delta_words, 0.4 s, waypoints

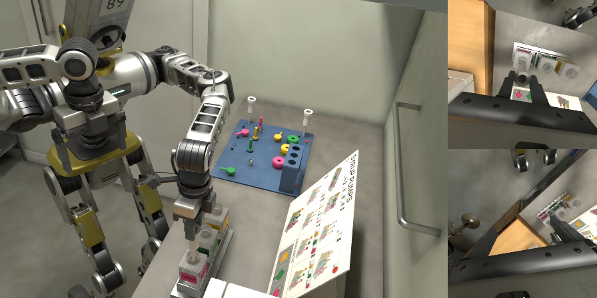R -237 516 649, 0 100 0, 75 0 67, 110. L -34 690 614, 0 100 0, 32 0 95, 31. Base. Camera 920, 3 60 80, 100 -5 0

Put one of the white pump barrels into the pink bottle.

R right 0 L down 59 tipaway 0 close 3
